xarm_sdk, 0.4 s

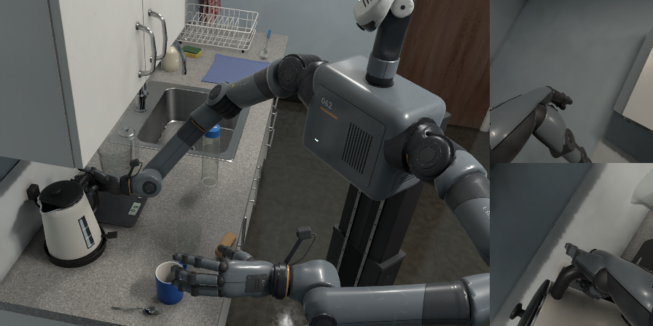R 617 -534 177, 99 15 3, 16 -98 -15, 0, tips 68 95 79, 25 44 79, 6 35 58, -13 42 66. L 574 96 457, 27 -93 -27, -92 -17 -35, 96, tips 17 13 122, 29 -106 123, 6 -107 125, -18 -107 121. Camera 927 633 1162, -50 -62 -60, -81 58 8
right.set_servo_cartesian([616.9, -533.9, 176.6, -78.0, -81.3, -93.0])
right.set_gripper_position(0)
right.move_thumb(68.0, 95.0, 78.5)
right.move_index(24.5, 44.4, 79.0)
right.move_middle(5.6, 35.5, 57.9)
right.move_ring(-13.3, 42.0, 65.9)
left.set_servo_cartesian([574.0, 96.0, 456.5, -127.5, -64.1, -129.1])
left.set_gripper_position(850)
left.move_thumb(16.9, 12.6, 122.0)
left.move_index(29.1, -106.0, 123.5)
left.move_middle(5.6, -106.9, 124.6)
left.move_ring(-18.0, -107.0, 121.0)

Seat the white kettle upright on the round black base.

right.set_servo_cartesian([620.8, -542.7, 176.0, -80.7, -81.0, -88.4])
right.move_thumb(66.2, 94.7, 79.3)
right.move_index(24.6, 45.3, 73.1)
right.move_middle(5.6, 37.3, 56.2)
right.move_ring(-13.3, 43.2, 62.1)
left.set_servo_cartesian([573.0, 96.7, 456.9, -127.4, -64.1, -129.2])
